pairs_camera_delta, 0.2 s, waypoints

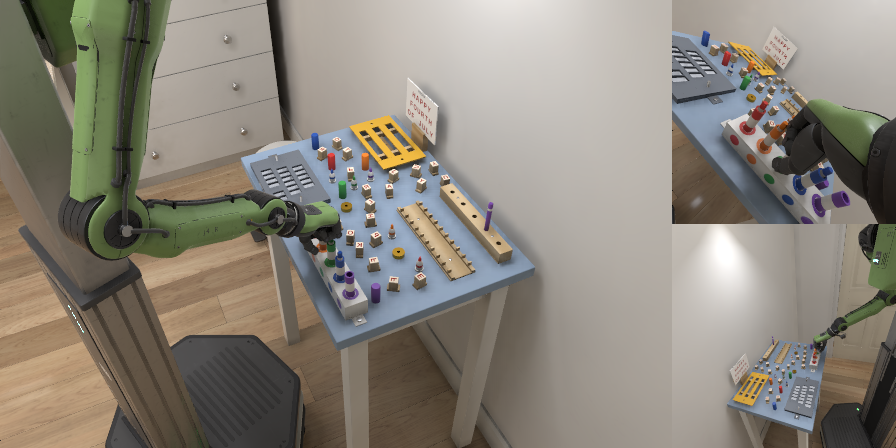R -29 38 1193, 16 65 74, 73 -59 35, 0, tips 15 28 125, 20 31 84, 5 37 69, -10 41 62. Base. Camera 927, -4 -73 -69

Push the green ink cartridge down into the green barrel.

position x=-10 y=+4 z=-3 rotation rx=-0.5 ry=-0.7 rz=+1.3 grip=+2 thumb thumb_x=+0 thumb_y=+2 thumb_z=+0 index index_x=+3 index_y=+27 index_z=+39 middle middle_x=+0 middle_y=+18 middle_z=+51 ring ring_x=+0 ring_y=-1 ring_z=+5 | base forward=+0 left=+0 turn_left=+0.0
